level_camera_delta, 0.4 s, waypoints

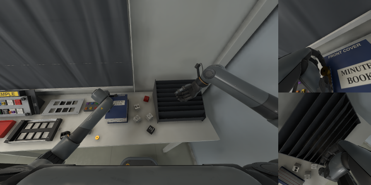R 249 469 374, -87 50 -3, 50 87 2, 13, tips 17 32 123, 25 62 125, 6 61 125, -14 62 121. L -246 621 430, 2 100 0, 34 -1 -94, 15, tips 17 -25 107, 26 -68 109, 6 -44 74, -13 -40 66. Base. Head 0 50. Camera 722, 0 77 64, 100 0 0

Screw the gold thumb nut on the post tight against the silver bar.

R500500500500500500501t500500500i500500500m500500500r500500500 L501500498500447502496t500500501i499509500m500500501r500500501 B500500500
